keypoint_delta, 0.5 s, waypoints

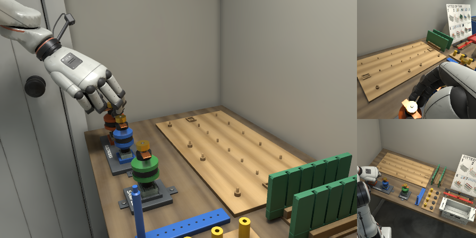R -203 260 751, 20 90 38, 81 7 -59, 32, tips 21 40 177, 34 93 178, 9 93 178, -14 57 94, -30 55 85. Camera 1228, -2 38 93, 100 5 0

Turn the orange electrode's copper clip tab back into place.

R512497499479504489480503509t500500500i500500500m499501499r500500500l500501499
